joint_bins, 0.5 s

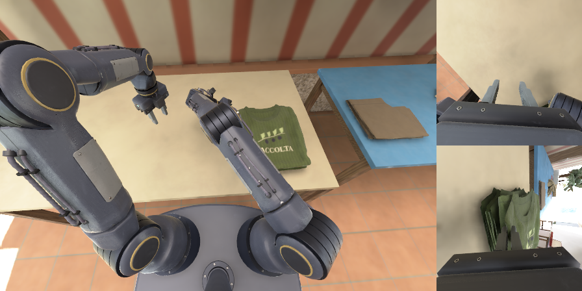R joints -39 88 -34 46 -33 88 -145, 589 -86 92, 6 -83 -55, 2 -55 84, 6. L joints -26 28 -30 93 -7 62 -120, 479 228 221, 0 0 -100, 84 -54 0, 44. Torso joints 534. Base. Camera 42 2 733, 52 0 -86, 1 -100 0

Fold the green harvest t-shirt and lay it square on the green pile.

123 81 140 172 136 104 128 16 129 143 136 111 130 134 120 101 128 128 128 128
